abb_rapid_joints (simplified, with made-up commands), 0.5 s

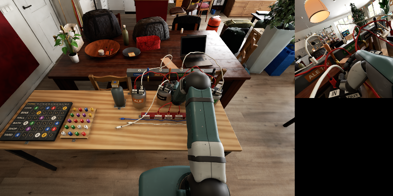R joints 3 62 93 -48 77, 786 -5 238, 76 54 -37, 58 -81 0, 12, tips 18 28 107, 17 65 107, 6 44 72. Torso joints 801. Base. Camera 18 172 949, 65 -1 -76, -1 -100 0
MoveAbsJ [3.2,62.4,92.9,-48.3,76.7], v10, fine, tool0;
g_MoveTo 12.0;
Set_thumb [17.7,27.9,106.5];
Set_index [17.5,65.5,107.3];
Set_middle [6.3,44.2,72.3];
Set_torso [800.9];
Set_base [0.0,0.0,0.0];

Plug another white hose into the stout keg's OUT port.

MoveAbsJ [3.3,62.0,93.2,-47.8,76.3], v10, fine, tool0;
g_MoveTo 5.1;
Set_thumb [17.4,33.3,106.6];
Set_index [17.7,61.1,108.3];
Set_middle [6.3,43.3,73.9];
